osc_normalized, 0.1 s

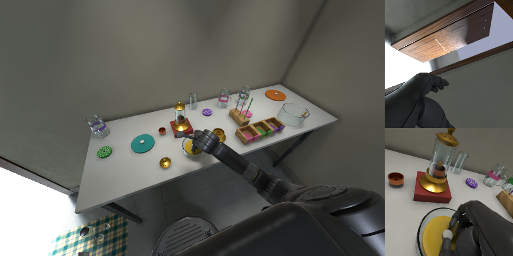R 443 -172 56, 13 21 -97, 88 -47 2, 12, tips 17 28 107, 17 66 108, 6 44 74, -10 40 65, -21 38 58. L 221 542 446, 96 -24 18, -27 -93 24, 96, tips 15 12 123, 21 -106 124, 4 -106 125, -13 -107 122, -28 -104 102. Base. Head -20 46. Camera 75 -26 614, 64 -24 -73, -34 -94 1

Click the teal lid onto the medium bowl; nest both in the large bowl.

[0.050, 0.092, 0.071, 0.009, -0.006, 0.013, 0.73, 0.000, -0.009, 0.001, 0.001, 0.011, 0.001, 0.000, 0.000, 0.000, 0.000, 0.000, 0.000, 0.000, 0.000, 0.000, 0.000, 0.000, 0.000, 0.000, 0.000, 0.000, -1.00, 0.000, 0.000, 0.000, 0.000, 0.000, 0.000, 0.000, 0.000, 0.000, 0.000, 0.000, 0.000, 0.000, 0.000, 0.000, 0.000, 0.000, 0.000, 0.000, 0.000]
